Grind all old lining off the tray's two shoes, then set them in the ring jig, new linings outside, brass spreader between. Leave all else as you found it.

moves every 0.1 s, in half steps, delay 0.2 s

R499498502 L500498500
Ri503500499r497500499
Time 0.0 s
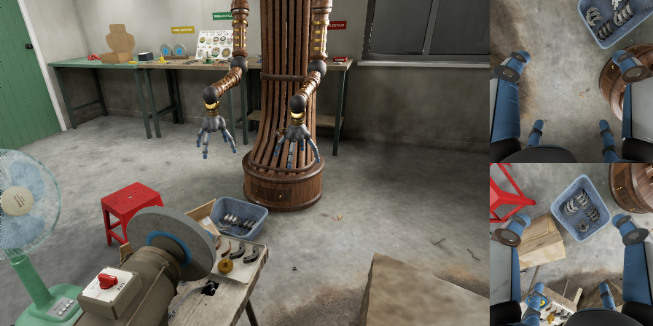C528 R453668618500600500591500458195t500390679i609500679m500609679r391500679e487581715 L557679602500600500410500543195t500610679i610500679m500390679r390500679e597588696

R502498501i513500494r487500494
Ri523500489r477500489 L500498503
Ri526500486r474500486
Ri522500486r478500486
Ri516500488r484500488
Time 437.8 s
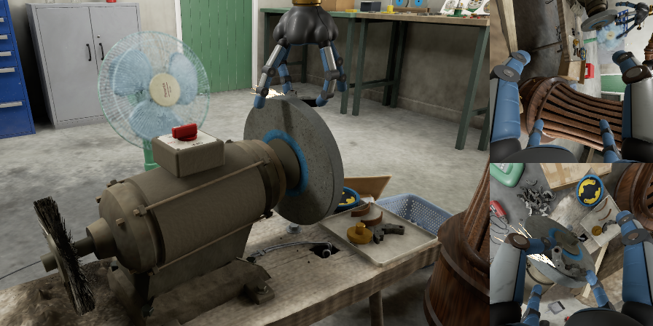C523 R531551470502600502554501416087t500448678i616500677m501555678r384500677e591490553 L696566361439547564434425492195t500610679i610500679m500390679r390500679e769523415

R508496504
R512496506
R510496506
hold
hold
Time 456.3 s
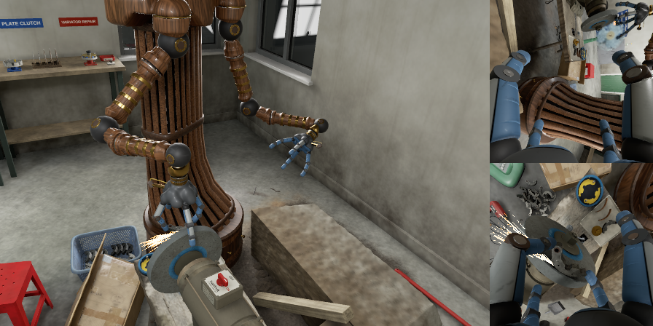C529 R446713522498600502587501550087t500448679i616500677m500554678r384500677e365652585 L561728682434547442505425434195t500610679i610500679m500390679r390500679e510686757

hold
hold
hold
hold
hold
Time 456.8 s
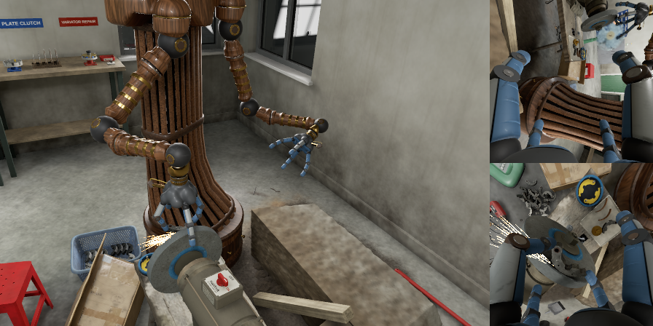C529 R446713522498600502587501550087t500448679i616500677m500554678r384500677e365652585 L561728682434547442505425434195t500610679i610500679m500390679r390500679e510686757

hold
hold
hold
hold
hold
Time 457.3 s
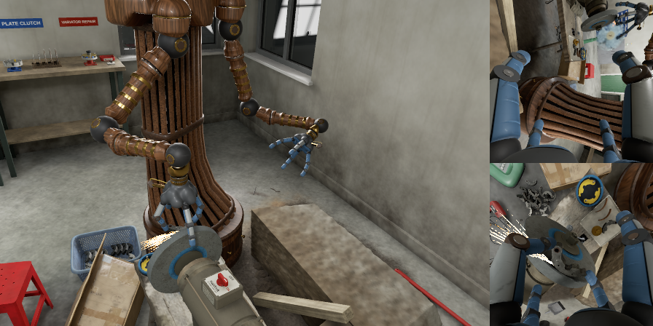C529 R446713522498600502587501550087t500448679i616500677m500554678r384500677e365652585 L561728682434547442505425434195t500610679i610500679m500390679r390500679e510686757

hold
hold
R498496506
R495496510
R495496510t500521492m500470487
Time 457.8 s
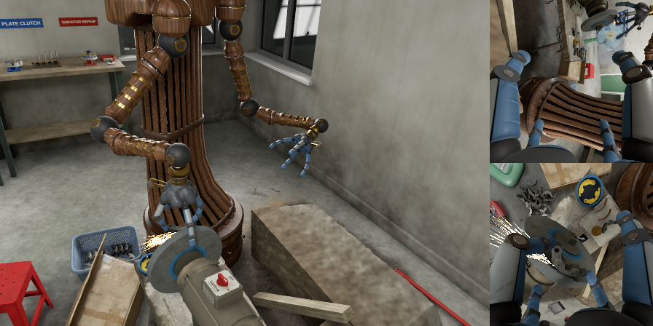C529 R446713522498600502587501550086t500448678i616500677m501554678r384500677e365652585 L561728682434547442505425434195t500610679i610500679m500390679r390500679e510686757

Rt500510498m501489499
Rt500482511i530500480m501524517r470500480
Rt500484511m501522516
Rt500491508m500515512
Rt500473507m500502503
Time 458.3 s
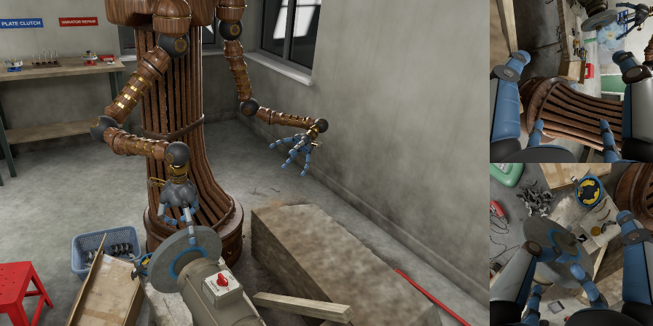C529 R445713523498600502586501550030t500471674i629500670m500522672r371500670e364652586 L561728682434547442505425434195t500610679i610500679m500390679r390500679e510686757

Rt500436500m500497501
Rt500440498m500495500
Rt500468495r499500500
Rt500501497m500495500
Rt500514499m500495500
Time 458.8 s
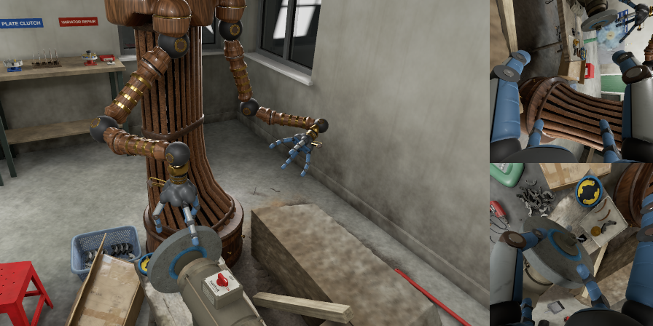C529 R445713523498600502586501550101t500408680i645500658m500528679r355500657e364652586 L561728682434547442505425434195t500610679i610500679m500390679r390500679e510686757

Rt500513500m500495500
Rt500510500m500495500
Rt500507500m500495500
Rt500506500m500495500
Rt500505500m500494500
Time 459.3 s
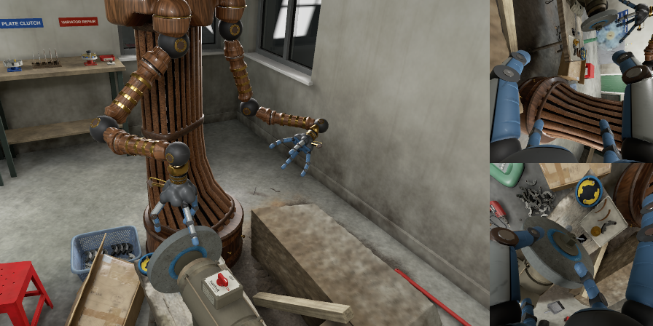C529 R445713523498600502586501550080t500422679i645500658m500522679r354500657e364652586 L561728682434547442505425434195t500610679i610500679m500390679r390500679e510686757

Rt500505500m500494500
Rt500505500m500494500
Rt500505500m500494499
Rt500505500m500494499
Rt500505500m500494499
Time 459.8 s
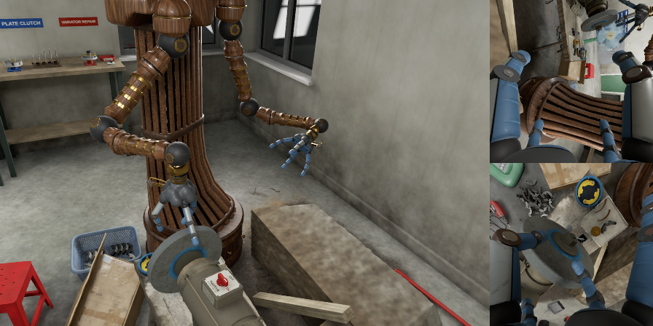C529 R445713523498600502586501550062t500431679i645500658m500513679r354500658e364652586 L561728682434547442505425434195t500610679i610500679m500390679r390500679e510686757

Rt500505500m500495500
Rt500505500m500496500
Rt500505500
Rt500505500
Rt500505500
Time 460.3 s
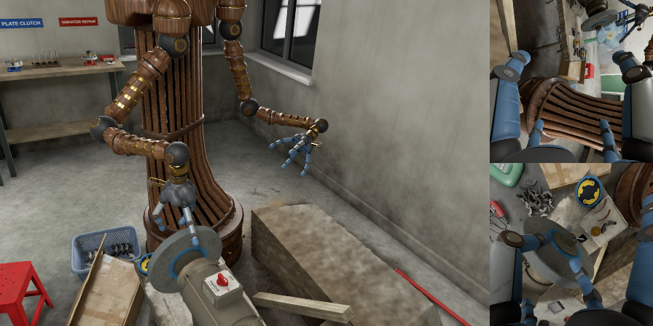C529 R445713523498600502586501550049t500438679i645500658m500507679r354500658e364652586 L561728682434547442505425434195t500610679i610500679m500390679r390500679e510686757

Rt500505500
Rt500505500
Rt500505500
Rt500505500
Rt500505500
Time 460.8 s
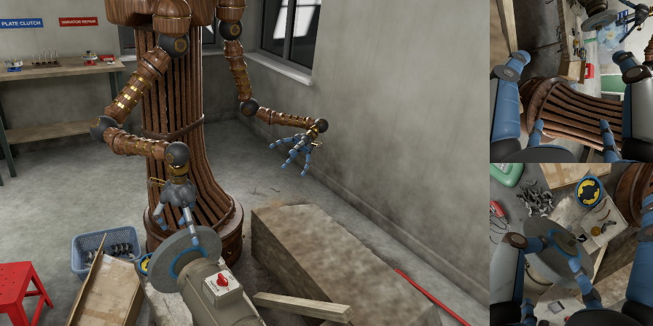C529 R445713523498600502586501550041t500445679i645500658m500506679r354500658e364652586 L561728682434547442505425434195t500610679i610500679m500390679r390500679e510686757

Rt500505500
Rt500505500
Rt500505500
Rt500505500
Rt500505500
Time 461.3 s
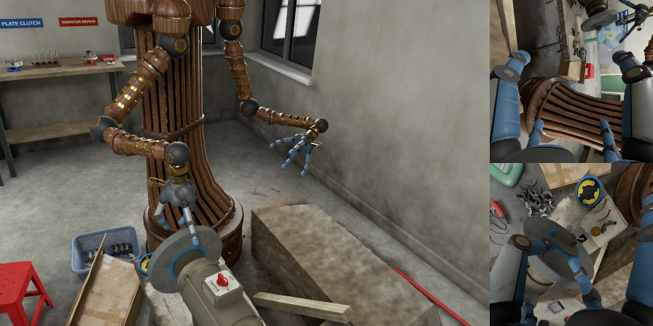C529 R445713523498600502586501550033t500453679i645500658m500506679r354500658e364652586 L561728682434547442505425434195t500610679i610500679m500390679r390500679e510686757

Rt500505500
Rt500505500
Rt500505500
Rt500505500
Rt500505500
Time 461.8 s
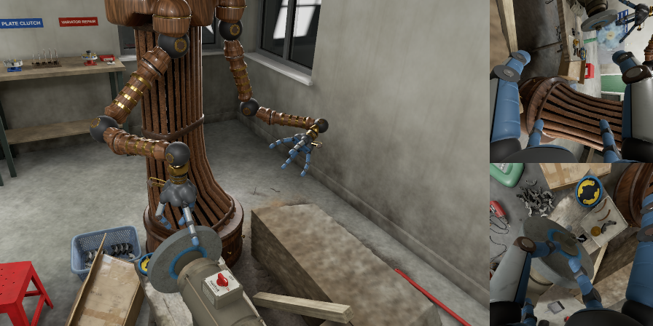C529 R445713523498600502586501550025t500461679i645500658m500506679r354500658e364652586 L561728682434547442505425434195t500610679i610500679m500390679r390500679e510686757

Rt500505500
Rt500505500
Rt500506500
Rt500506500
Rt500506500
